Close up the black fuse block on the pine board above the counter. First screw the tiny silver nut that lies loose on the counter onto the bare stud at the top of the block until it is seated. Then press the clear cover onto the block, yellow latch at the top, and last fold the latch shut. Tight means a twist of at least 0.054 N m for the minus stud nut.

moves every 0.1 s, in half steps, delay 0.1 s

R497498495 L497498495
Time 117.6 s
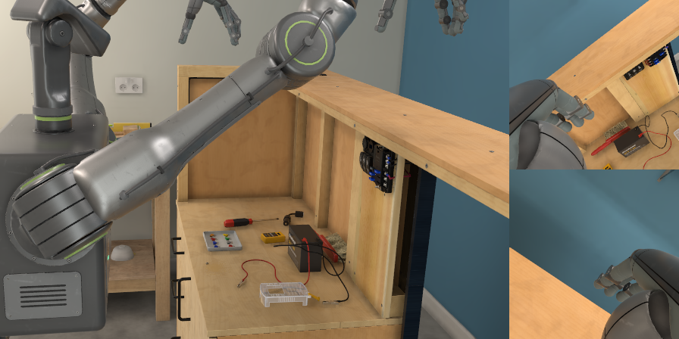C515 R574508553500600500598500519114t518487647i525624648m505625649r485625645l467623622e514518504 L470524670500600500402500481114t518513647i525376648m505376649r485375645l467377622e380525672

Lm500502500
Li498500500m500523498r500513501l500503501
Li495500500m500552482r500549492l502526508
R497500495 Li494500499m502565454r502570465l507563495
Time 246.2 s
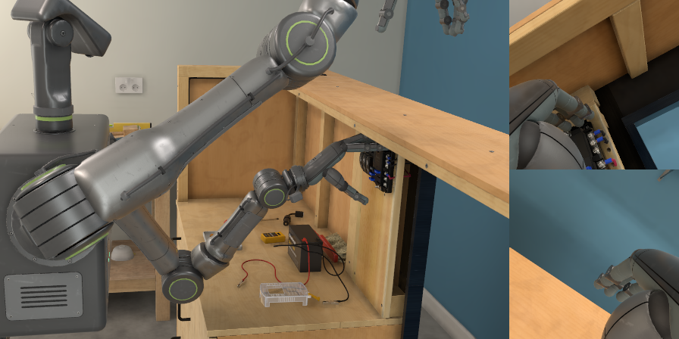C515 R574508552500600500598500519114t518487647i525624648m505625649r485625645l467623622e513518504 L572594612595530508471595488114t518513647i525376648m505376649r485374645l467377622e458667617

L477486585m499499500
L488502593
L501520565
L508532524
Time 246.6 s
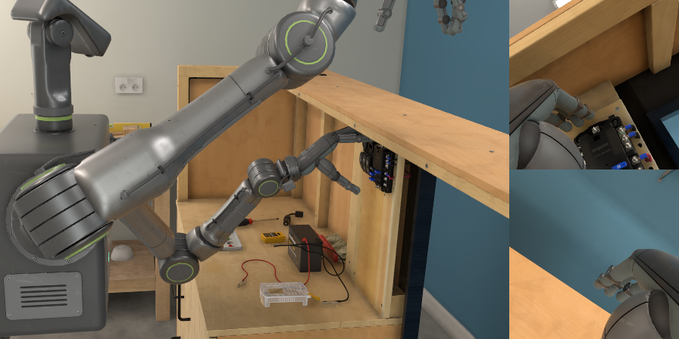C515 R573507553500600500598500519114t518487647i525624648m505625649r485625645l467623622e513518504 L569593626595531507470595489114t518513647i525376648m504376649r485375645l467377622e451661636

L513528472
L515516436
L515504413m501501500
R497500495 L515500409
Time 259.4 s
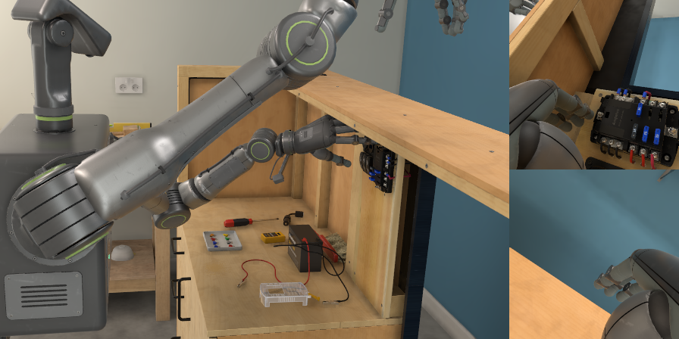C515 R574508553500600500598500519114t518487647i525624648m505625649r485625645l467623622e513518504 L567588638594527521466565568114t518513647i525375648m505376649r485375645l467377622e443637666

L478504488
hold
hold
L496498497500498500500
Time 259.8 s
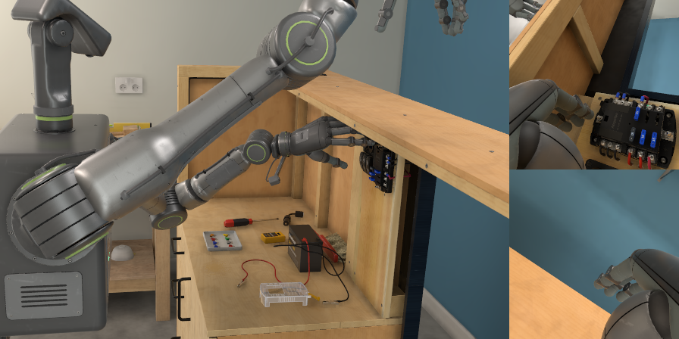C515 R574508553500600500598500519114t518487647i525624648m505625649r485625645l467623622e513518504 L565589637594527521466565568114t518513647i525375648m505376649r485375645l467377622e440638666

hold
hold
hold
hold
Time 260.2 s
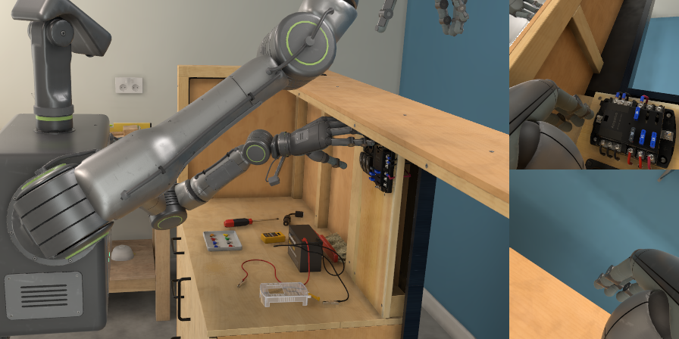C515 R574508553500600500598500519114t518487647i525624648m505625649r485625645l467623622e513518504 L565589637594527522466565568114t518513647i525375648m505376649r485375645l467377622e440638666

hold
hold
L499496496
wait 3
Ll500501501
Li499500500m500511500r500504501
Li496500500m500540491r499527498l501514506
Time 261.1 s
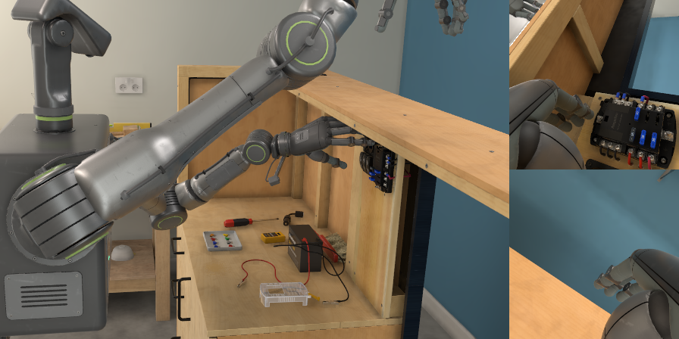C515 R574508553500600500598500519114t518487647i525624648m505625649r485625645l467623622e513518504 L565589637594527522466565568114t518513647i525375648m505376649r485375645l467377622e441638666

Li494500500m501564465r501567476l505550503
Li494501500m502557445r502570446l509573476
Lm502532454r503546440l506560448
Li499500500r501514461l503527448
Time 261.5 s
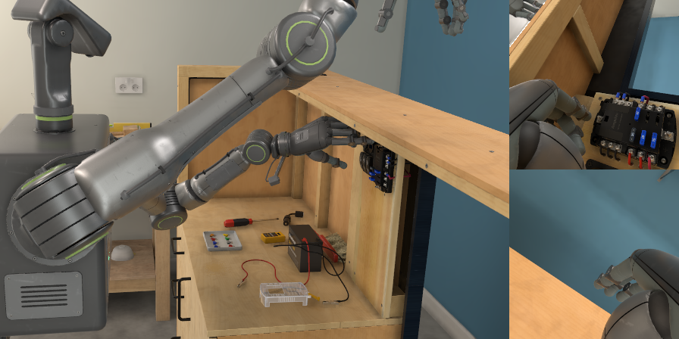C515 R574508553500600500598500519114t518487647i525624648m505625649r485625645l467623622e513518504 L565589637594527522466565568085t518513647i519376648m506444606r487448608l473442615e441638666

Lm500502492r501501487l500502472
Lm500501494r501500497l501498490
L500496498r501500497l500499496
L508496499l501500498
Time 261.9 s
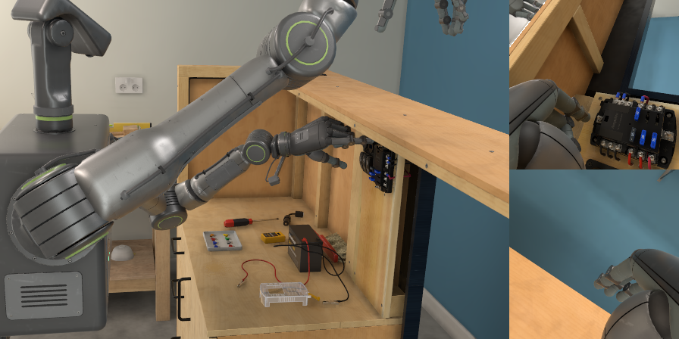C515 R574508553500600500598500519114t518487647i525624648m505625649r485625645l467623622e513518504 L565589637594527522466565568083t518513647i518376648m507448590r488453583l475454573e441638666

L518498501500502500500r500500497l500500498
L524498502
L526498500l500500499
L520504499r500499499
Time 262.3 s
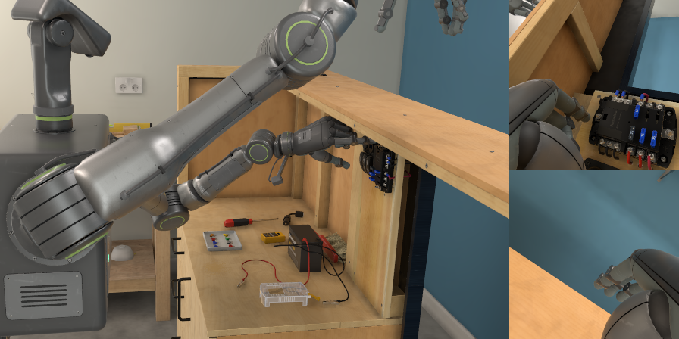C515 R574508553500600500598500519114t518487647i525624648m505625649r485625645l467623622e513518504 L568589638594527521466565568083t518513647i518376648m507449588r489453580l475453571e444638665

L515508496
L509514493
L508516491
L506518487
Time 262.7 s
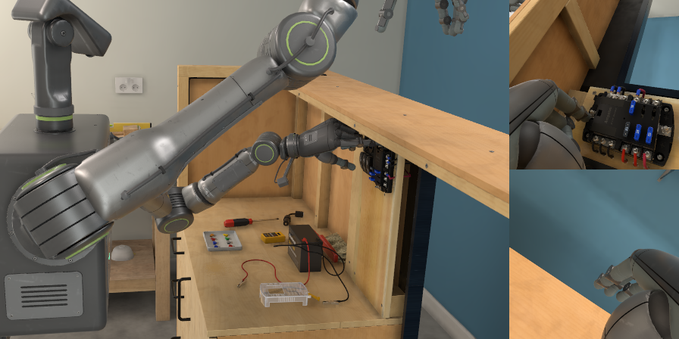C515 R574508553500600500598500519114t518487647i525624648m505625649r485625645l467623622e514518504 L571591638594527521466565568083t518513647i517376648m507449588r489452579l475453571e445640663

L507520485
L507522483
L507522483i506501501
L507522481i508502502
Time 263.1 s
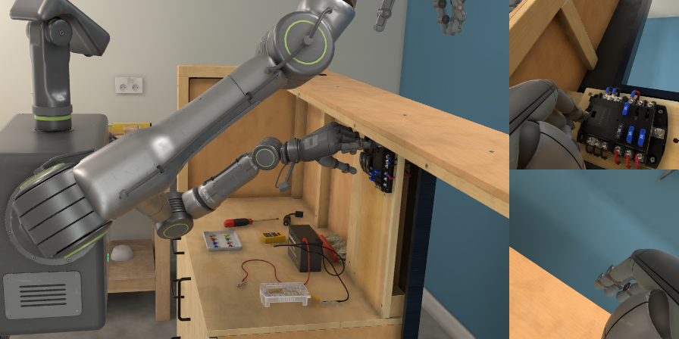C515 R573507553500600500598500519114t518487647i525624648m505625649r485625645l467623622e514518504 L571593637595525520468567567084t518513647i512374646m507449588r489452579l475453571e446643660

L508520479i509504502
Li510505503
Li511506504
Li512507504
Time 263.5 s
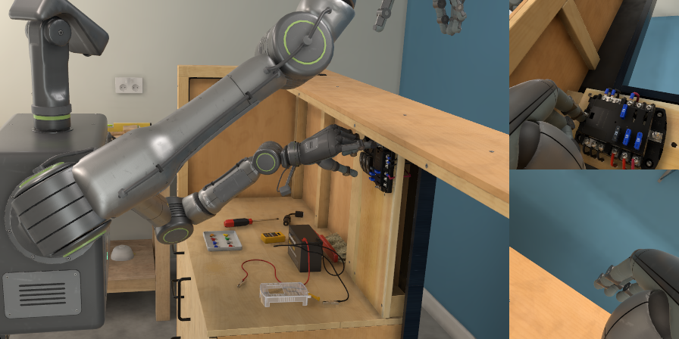C515 R573507553500600500598500519114t518487647i525624648m505625649r485625645l467623622e514518504 L571593636595524520469570564085t518513647i512371645m507449588r489452579l475453571e447646658

Li513511505
R498500498 L504510501i510514506
Li512511505
L506514503
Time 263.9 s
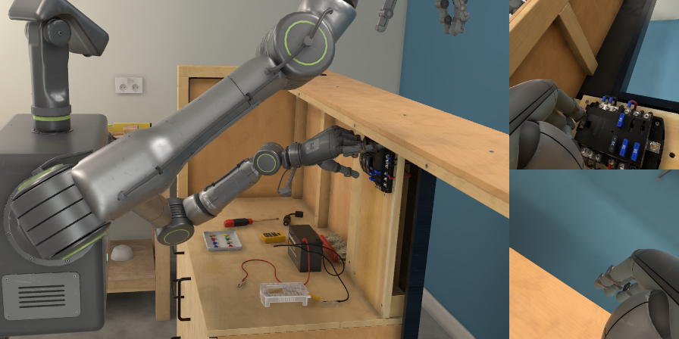C515 R574507551500600500598500518114t518487647i525624648m505625649r485625645l467623622e514518504 L572593633595524519469569566084t518513647i515373646m507449588r489452579l475453571e447646657

R500500498 L507512497i511513505
L505508493i511514505
L505508493i511515505
R501500494 L506506491i511516505
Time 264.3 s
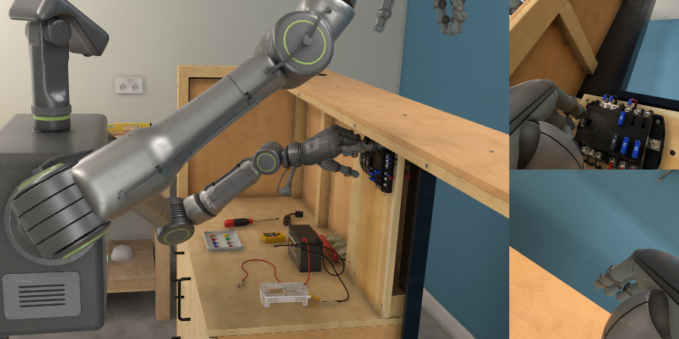C515 R573507553500600500598500519114t518487647i525624648m505625649r485625645l467623622e514518504 L572593633595525519469568566084t518513647i517373646m507449588r489452579l475453571e447645657

L506506491i511515505
L506504489i511515505
R501500496 L506504489
L506502489
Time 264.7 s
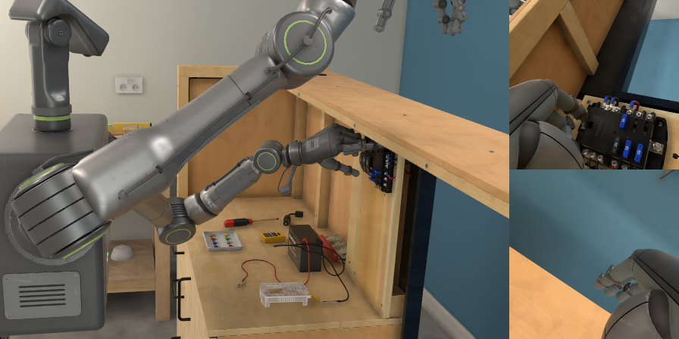C515 R573508553500600500598500519114t518487647i525624648m505625649r485625645l467623622e514518504 L572592633595525519469568566082t518513647i518377648m507449588r489452579l475453571e449645657

L506502489
L500494498
R499500496 L492484513
L484482522i507508502
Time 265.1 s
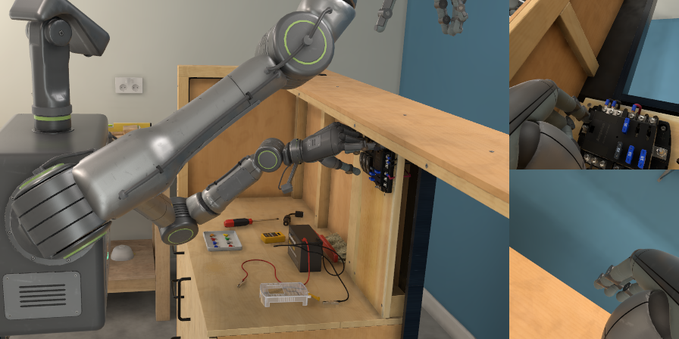C515 R574508552500600500598500519114t518487647i525624648m505625649r485625645l467623622e514518504 L572590632595525520468568566081t518513647i522380649m507449588r489452579l475453571e450644658

L476486524i506507502
L472494522i503506501
R494498499 L471500517i501504501
R494498499 L477502514i498504501
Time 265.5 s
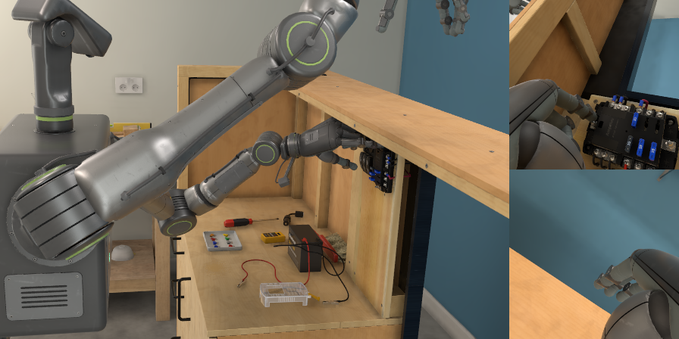C515 R574508552500600500598500519114t518487647i525624648m505625649r485625645l467623622e513518504 L569589635594527520467566567081t518513647i529380649m507449588r489452579l475453571e445640663

Li495506501
R499500494 Li495505501
Li493496499
R497500491 Li493492498
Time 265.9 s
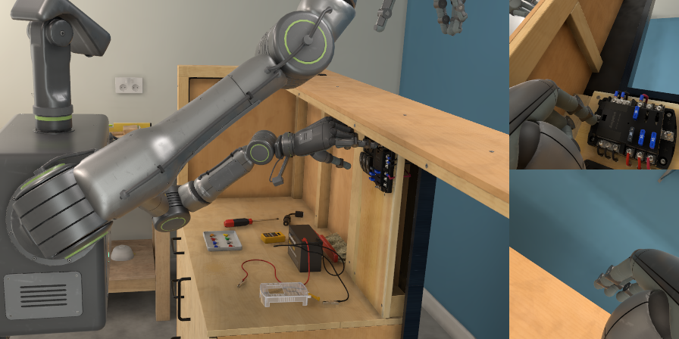C515 R574508553500600500598500519114t518487647i525624648m505625649r485625645l467623622e513518504 L567589637594527521466565568078t518513647i524386651m507449588r489452579l475453571e443639665

L497496493i497491497
Li498495498
Li499497499
L496498499
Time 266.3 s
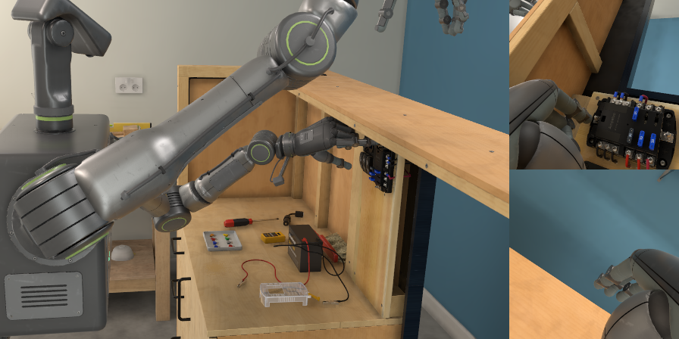C515 R574508553500600500598500519114t518487647i525624648m505625649r485625645l467623622e513518504 L567589637594527521466565568081t518513647i519380649m507449588r489452579l475453571e443639665

hold
hold
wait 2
L504496499
R497500495 L512496500500500498500
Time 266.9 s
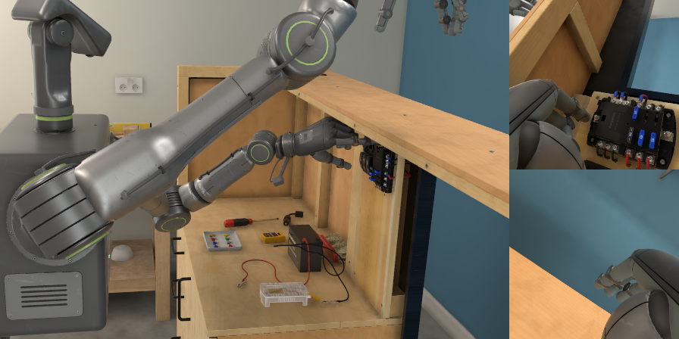C515 R574508553500600500598500519114t518487647i525624648m505625649r485625645l467623622e513518504 L567589637594527521466565568083t518513647i518376648m507449588r489452579l475453571e443639665

L516498499
L516502499
L513508498
L509514497
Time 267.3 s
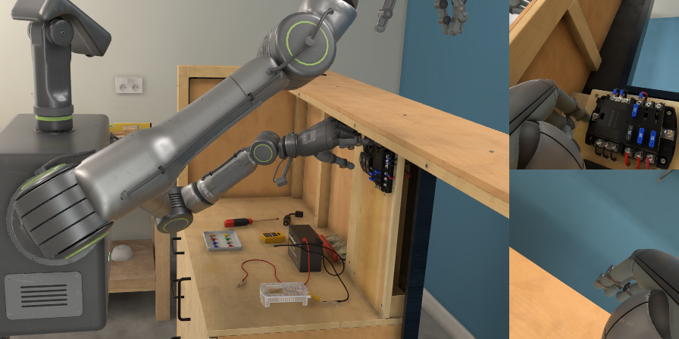C515 R574508553500600500598500519114t518487647i525624648m505625649r485625645l467623622e514518504 L570590637594526521467566568083t518513647i518376648m507449588r489452579l475453571e445640663

L505520495
L503524492
L504526490
L506528491i504503501
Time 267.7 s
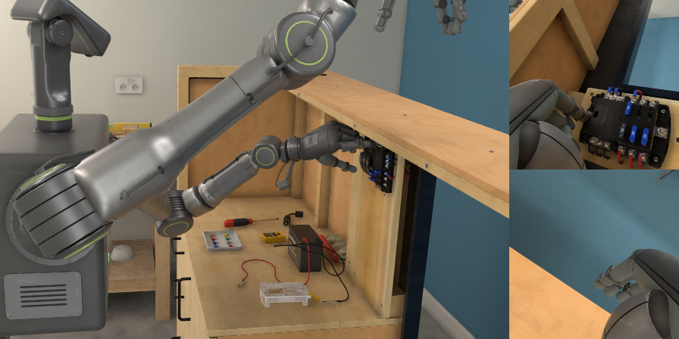C515 R573507553500600500598500519114t518487647i525624648m505625649r485625645l467623622e514518504 L571592637595525520468566568084t518513647i514373646m507449588r489452579l475453571e445642661

L506526491i507504502
L503526492i508507503
R501500494 Li509510505
R503500492 L508518491i510512506
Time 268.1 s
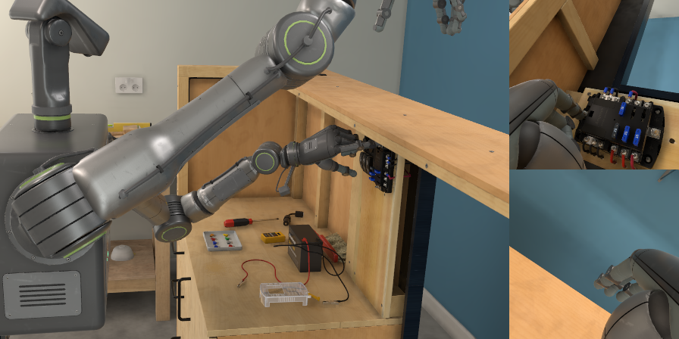C515 R573507553500600500598500519114t518487647i525624648m505625649r485625645l467623622e514518504 L571594637595524520469568566086t518513647i512369644m507449588r489452579l475453571e445645659

Li511514507
Li512516507
Li513517507
Li514517507
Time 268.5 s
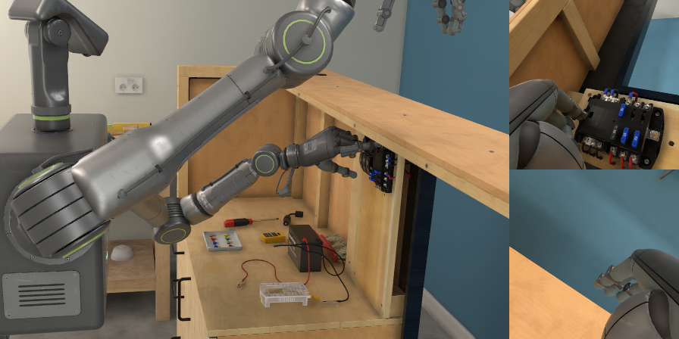C515 R573507553500600500598500519114t518487647i525624648m505625649r485625645l467623622e514518504 L570594636595523519470570565084t518513647i512373646m507449588r489452579l475453571e445646658

R503502496 L511518496i514513505
L513520496i515512505
L517522495i516512505
L518522491i517512505
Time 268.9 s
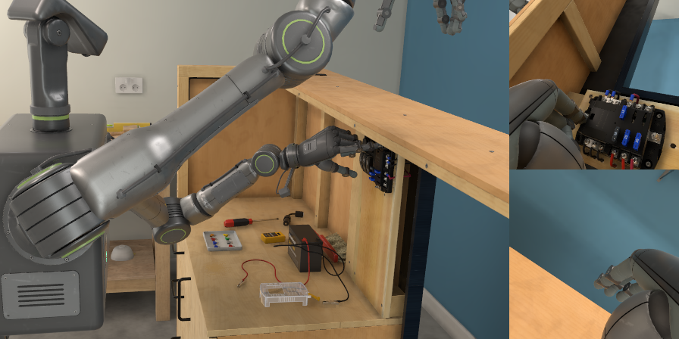C515 R573507553500600500598500519114t518487647i525624648m505625649r485625645l467623622e514518504 L571594636596523519471570565082t518513647i512377647m507449588r489452579l475453571e445646658

R503502494 L520522491i518512505
Li519511505
hold
L517522493i521511504
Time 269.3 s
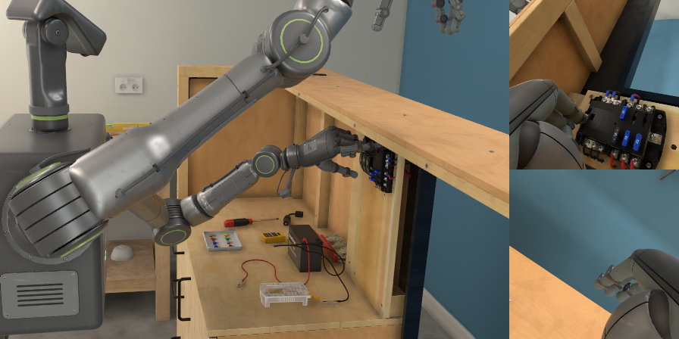C515 R572507553500600500598500519114t518487647i525624648m505625649r485625645l467623622e514518504 L571594636596522519471571565082t518513647i512378647m507449588r489452579l475453571e446646657

R505502493
R505500493 L518520491i522511504
hold
Li522512505
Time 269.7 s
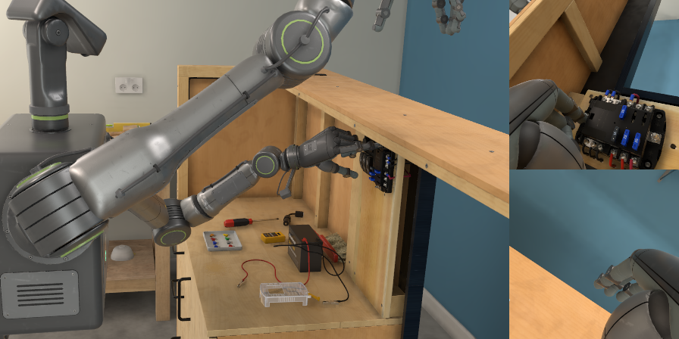C515 R573507553500600500598500519114t518487647i525624648m505625649r485625645l467623622e514518504 L571594636596521518472571565082t518513647i512377647m507449588r489452579l475453571e446646657

L516520491
hold
hold
R505504495 Li522510504
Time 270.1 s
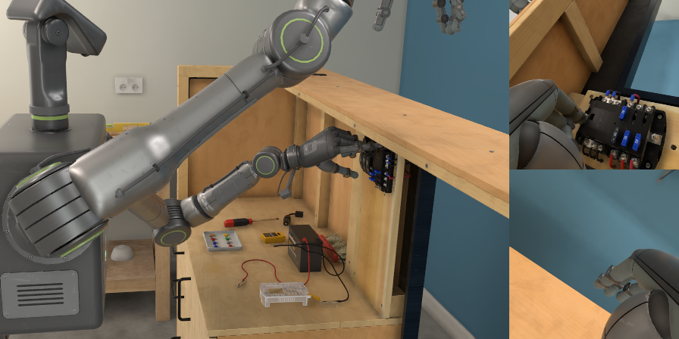C515 R573507553500600500598500519114t518487647i525624648m505625649r485625645l467623622e514518504 L571594636596521518472571565082t518513647i512378648m507449588r489452579l475453571e446646657

L517522493
hold
Li522510504
hold
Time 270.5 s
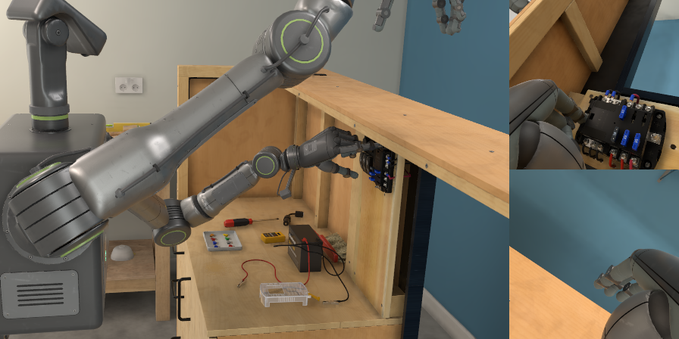C515 R573507553500600500598500519114t518487647i525624648m505625649r485625645l467623622e514518504 L571594636596521518472571565082t518513647i512377647m507449588r489452579l475453571e446647657

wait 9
Li522512504
Li522513504
Li522514505
Li522515505
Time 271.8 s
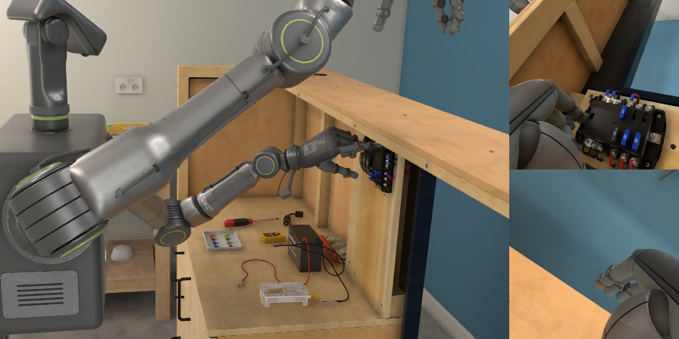C515 R573507553500600500598500519114t518487647i525624648m505625649r485625645l467623622e514518504 L571594636596521518472571564082t518513647i512377647m507449588r489452579l475453571e446647657

Li522516505
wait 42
L518518489
L519516485
L519514483
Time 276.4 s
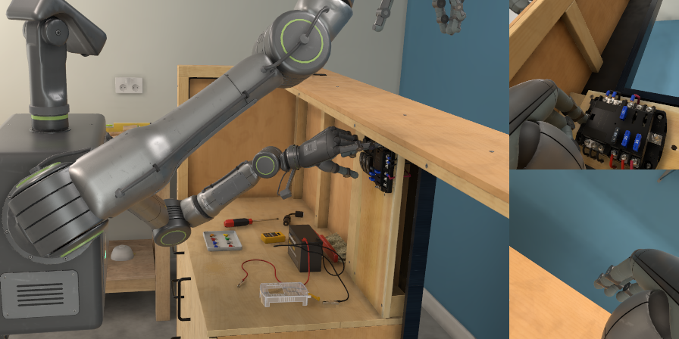C515 R573507553500600500598500519114t518487647i525624648m505625649r485625645l467623622e514518504 L571593636596521518472571565082t518513647i512378647m507449588r489452579l475453571e446646657

L519514481i521514505
L520512479
R506502491 L520512479
L520512479
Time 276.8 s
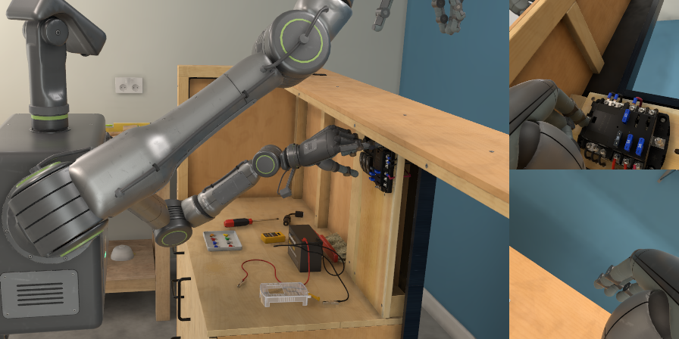C515 R573507553500600500598500519114t518487647i525624648m505625649r485625645l467623622e514518504 L571592635596521518472571565079t518513647i513384649m507449588r489452579l475453571e447647656

L519512481
L519510481
L519506481i521505502
L515502482i521503502
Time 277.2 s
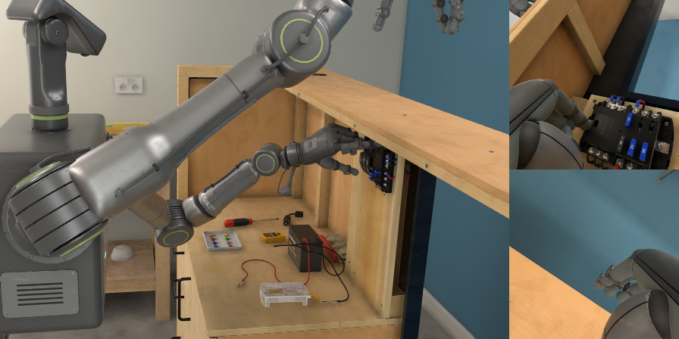C515 R573507553500600500598500519114t518487647i525624648m505625649r485625645l467623622e514518504 L571591634596521519472571565076t518513647i513390650m507449588r489452579l475453571e448646656

L513496486i521500501
L507492495i520498501
L501488504i520495500
L492490511i520493500
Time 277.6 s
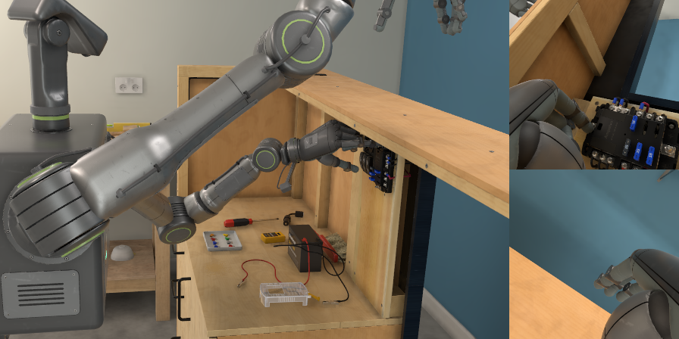C515 R573507553500600500598500518114t518487647i525624648m505625649r485625645l467623622e514518504 L571589634595523519470569566074t518513647i519393651m507449588r489452579l475453571e448643659

R499500494 L486496510i516492499
L480502509i515493499
L479506507i511494499
L479506503i509495499
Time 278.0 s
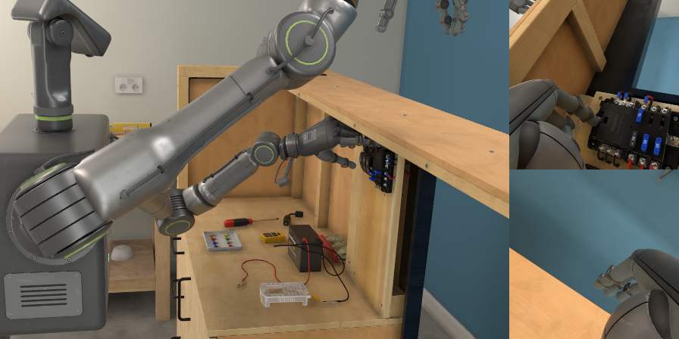C515 R574508552500600500598500518114t518487647i525624648m505625649r485625645l467623622e514518504 L569588637595525521468568566078t518513647i528386651m507449588r489452579l475453571e445640663

Li506497499
Li502497499
L498498498i492495499
L498498500i488493498
